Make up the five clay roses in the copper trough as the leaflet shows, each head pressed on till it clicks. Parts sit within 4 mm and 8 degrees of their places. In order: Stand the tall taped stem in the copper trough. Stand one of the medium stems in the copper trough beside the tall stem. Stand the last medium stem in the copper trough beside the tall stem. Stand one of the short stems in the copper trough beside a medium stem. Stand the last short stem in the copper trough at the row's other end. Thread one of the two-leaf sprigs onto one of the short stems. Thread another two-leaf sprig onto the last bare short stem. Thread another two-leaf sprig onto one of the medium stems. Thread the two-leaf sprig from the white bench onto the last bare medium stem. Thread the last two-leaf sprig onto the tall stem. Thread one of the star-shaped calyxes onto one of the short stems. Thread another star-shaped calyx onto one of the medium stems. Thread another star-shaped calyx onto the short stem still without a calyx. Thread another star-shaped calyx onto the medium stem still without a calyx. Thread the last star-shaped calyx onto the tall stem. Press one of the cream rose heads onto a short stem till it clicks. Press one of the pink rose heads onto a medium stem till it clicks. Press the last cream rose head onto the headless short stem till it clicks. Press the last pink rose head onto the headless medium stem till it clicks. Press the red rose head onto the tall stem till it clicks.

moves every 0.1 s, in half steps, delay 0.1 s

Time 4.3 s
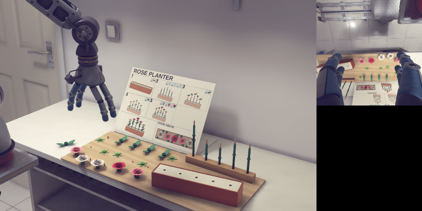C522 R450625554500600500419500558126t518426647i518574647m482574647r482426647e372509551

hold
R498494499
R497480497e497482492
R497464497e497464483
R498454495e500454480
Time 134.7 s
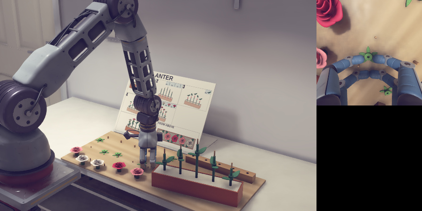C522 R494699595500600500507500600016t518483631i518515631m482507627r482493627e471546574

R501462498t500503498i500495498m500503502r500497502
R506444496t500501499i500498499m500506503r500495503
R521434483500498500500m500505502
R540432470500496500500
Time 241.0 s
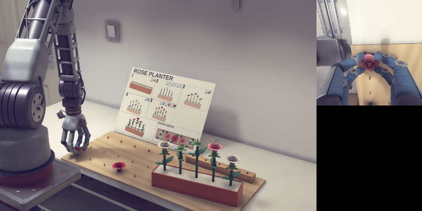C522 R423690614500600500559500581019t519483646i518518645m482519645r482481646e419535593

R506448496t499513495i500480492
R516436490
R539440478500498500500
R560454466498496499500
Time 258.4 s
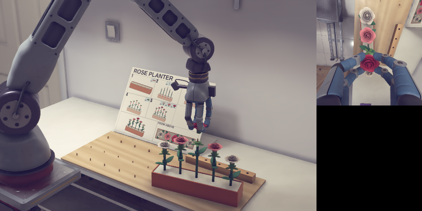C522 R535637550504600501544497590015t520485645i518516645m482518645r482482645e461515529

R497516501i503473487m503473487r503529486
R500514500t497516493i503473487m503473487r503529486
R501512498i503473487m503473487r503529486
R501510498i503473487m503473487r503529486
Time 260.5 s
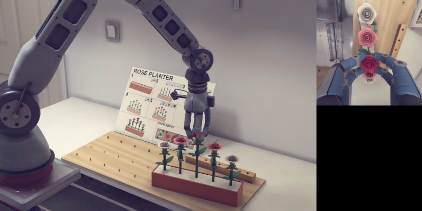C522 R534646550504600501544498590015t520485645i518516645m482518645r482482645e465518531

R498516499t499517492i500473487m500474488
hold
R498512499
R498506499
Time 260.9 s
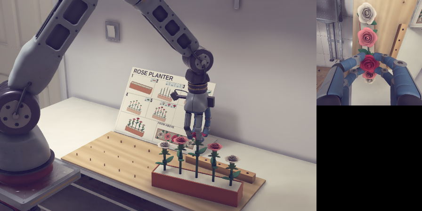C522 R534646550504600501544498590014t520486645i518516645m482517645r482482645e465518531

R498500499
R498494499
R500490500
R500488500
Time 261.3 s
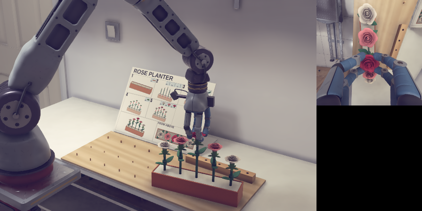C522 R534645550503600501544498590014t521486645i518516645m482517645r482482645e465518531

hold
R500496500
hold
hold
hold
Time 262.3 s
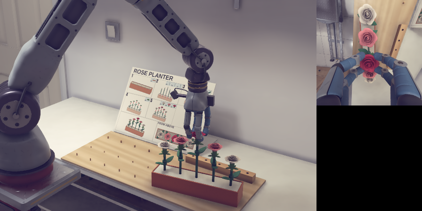C522 R534645550503600501544498590018t521484645i518518646m482519646r482480646e465518531

R500502500t499500499i500500499m500500499r500501499
Rt499499499i500501499m500502499r500499499
Ri500501500
Rt499499500i500501500
Rt499498500i500502500m500502500r500498500
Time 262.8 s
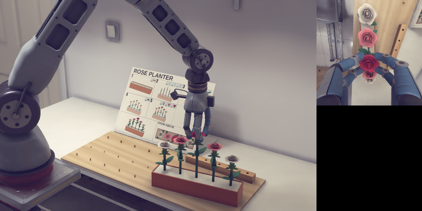C522 R534646550503600501544498590021t521482644i518519645m482521645r482479645e465518531

Ri500502500m500502500
Rt500497500i500503500m500502500r500498500
Rt499494502i500504501m500504501r500496501
Rt499494502i500504501
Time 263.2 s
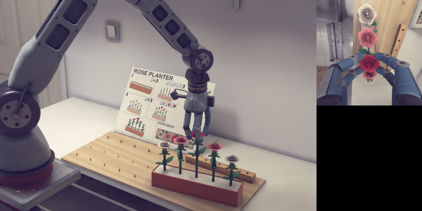C522 R534646550503600501544498590025t520480644i518521645m482523645r482477645e465518531

Rt499492501i500507501m500507501r500494501
Ri500506501
hold
R500498500
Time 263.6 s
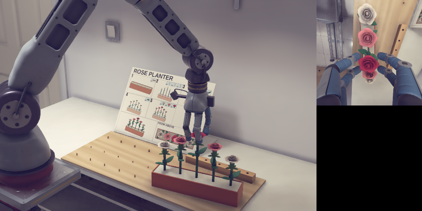C522 R534646550503600501544498590039t519472646i518527646m482528646r482472646e465518531

R500484500i500501500r500499500
R498466499t500498501i500503500m500502501r500497500
R488446501t500494501i500506500m500505501r500494500
R477434503t500491500i500509500m500508500r500491500
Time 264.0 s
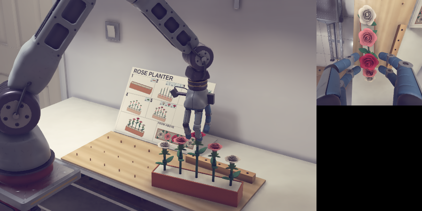C522 R534642550503600501544498590044t519470646i518530647m482531646r482470646e463517530

R468432503t499490500i500511500m500510500r500489500
R466442502t499489500i500511500m500511500r500489500
R473460501t500491500i500510500m500510500r500491500
R482478501i500506500r500494500
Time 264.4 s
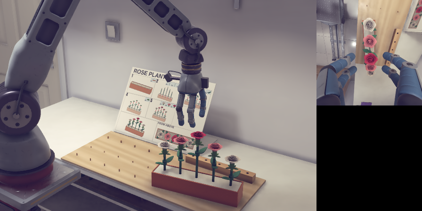C522 R529631551503600501544498590065t518459647i518540647m482540647r482460647e453511528

hold
hold
hold
R500498500
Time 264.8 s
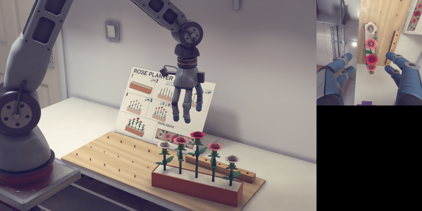C522 R526627551503600501544498590079t519452647i518547647m482548647r482452647e450509528

hold
hold
hold
hold
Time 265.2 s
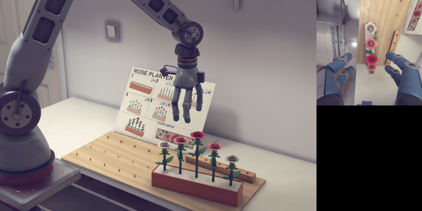C522 R526626551503600501544498590079t519452647i518547647m482548647r482452647e450509527

hold
hold
hold
hold
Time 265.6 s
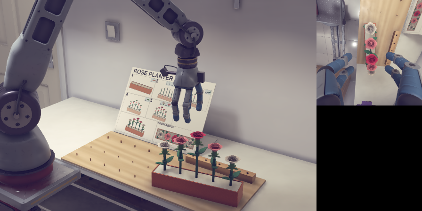C522 R526626551503600501544498590079t519452647i518547647m482548647r482452647e450509527

hold
hold
hold
hold
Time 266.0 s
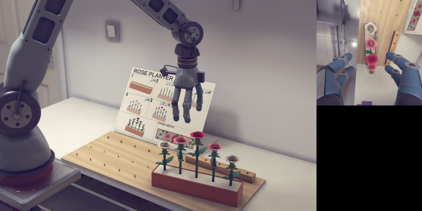C522 R526626551503600501544498590079t519452647i518547647m482548647r482452647e450509527

done
